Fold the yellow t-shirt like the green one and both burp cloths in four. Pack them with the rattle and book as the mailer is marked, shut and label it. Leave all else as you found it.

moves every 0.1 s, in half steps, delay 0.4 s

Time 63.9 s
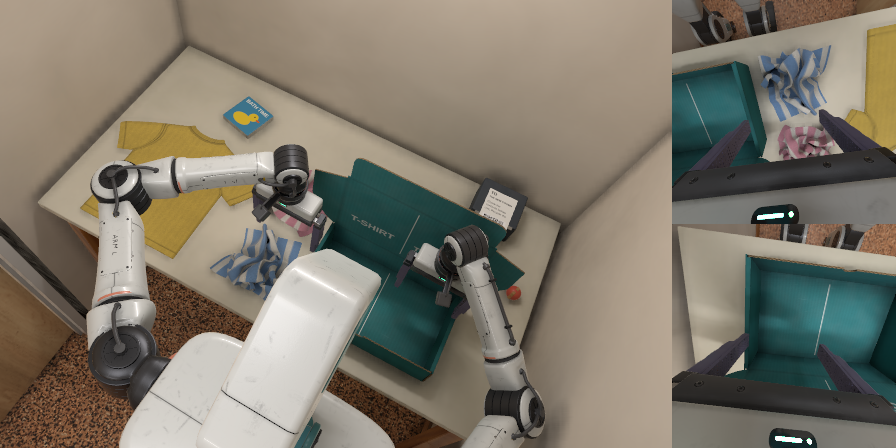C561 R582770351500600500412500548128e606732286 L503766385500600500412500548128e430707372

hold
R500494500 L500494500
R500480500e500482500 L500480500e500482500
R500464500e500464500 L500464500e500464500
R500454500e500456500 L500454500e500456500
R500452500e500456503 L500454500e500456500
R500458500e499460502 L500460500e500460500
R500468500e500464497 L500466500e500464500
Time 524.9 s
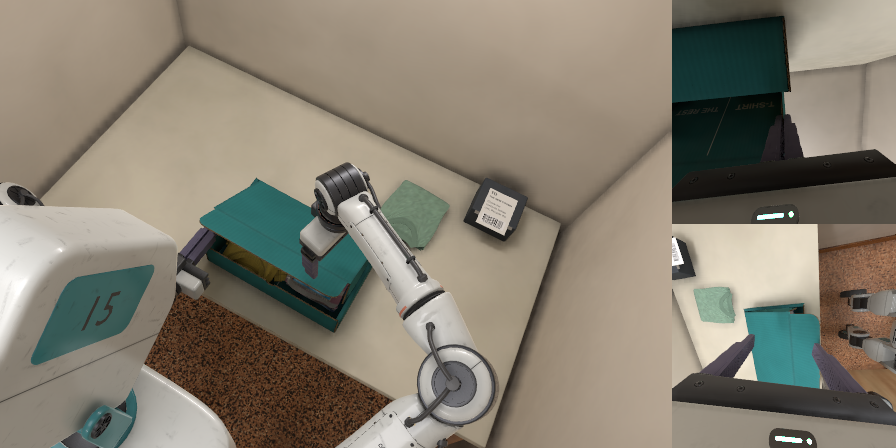C561 R522724357506599510437511423109e552654286 L466760388547506588412505547003e378722365

R460516528500488500500
R479510515 L500500500501502498500
R494502505
hold
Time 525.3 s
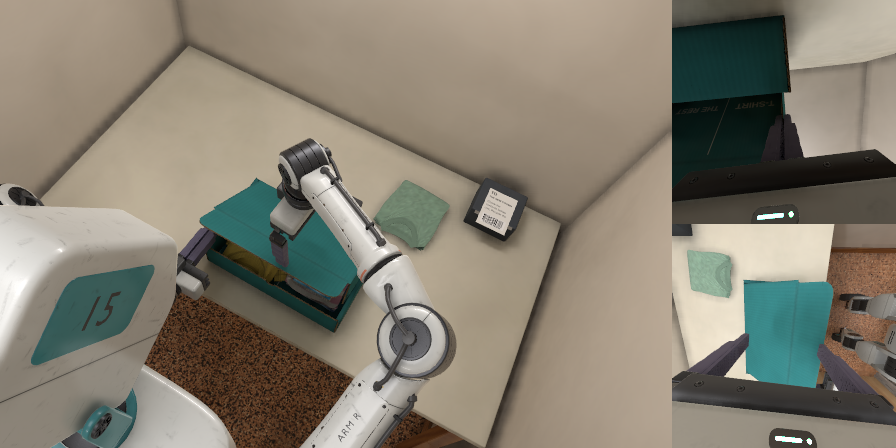C561 R509728366505600508448509415127e543656296 L466760388548505588412505547003e378722365

R500500500500500500500
hold
hold
R501506498
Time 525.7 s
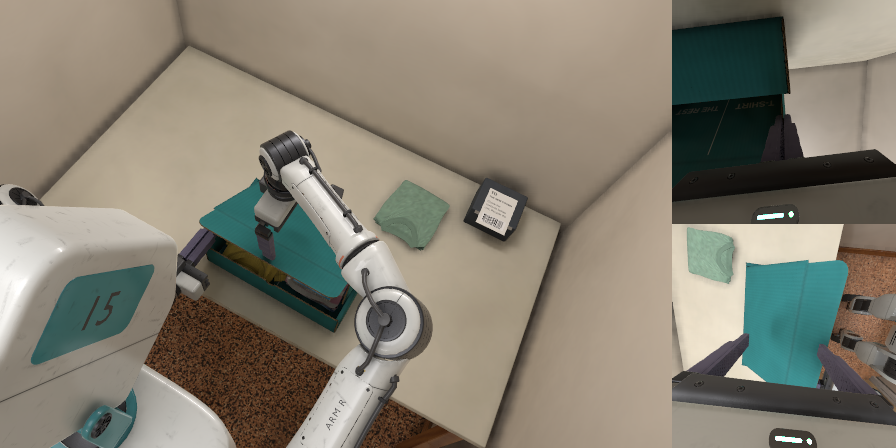C561 R504730370504600508452509413127e538658300 L466761388548504588412504548003e378722365

R501514498
R500520497
R495522494
R494524491
R494530491
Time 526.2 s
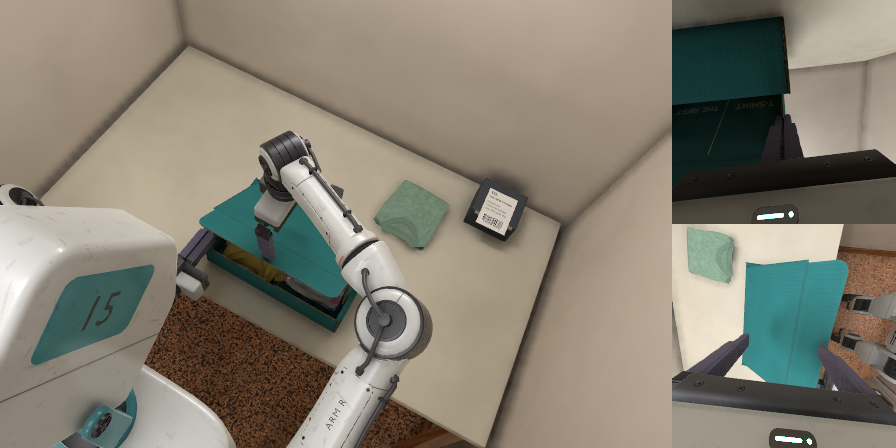C561 R504731370504600508452509413127e539659300 L466761388548504588412504548003e378722365

R494536491
R494542491
R496546492e504508501
R499544494
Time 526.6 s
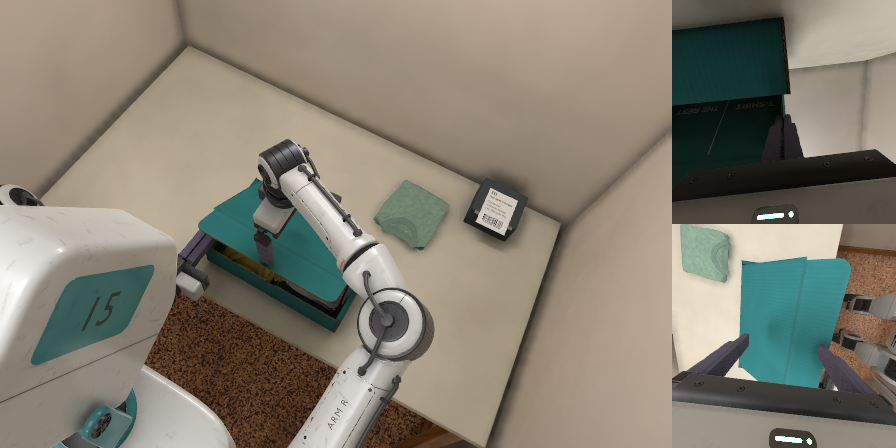C561 R503736368504600507452508413127e540661300 L466761388548504588412504548003e378723365

R500540497
R500538500
R503530502
R503524502
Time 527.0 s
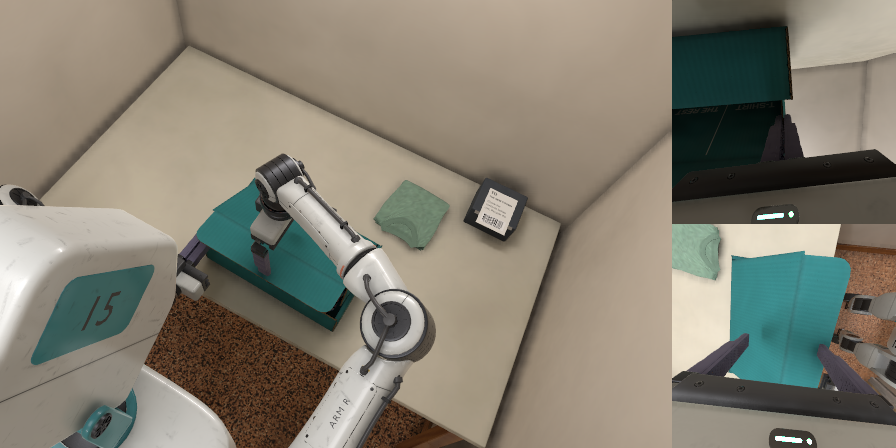C561 R502743366504600507452507412128e541663301 L466761388548504588412504548003e378722365

hold
hold
hold
R502510501500500500500 L500500500
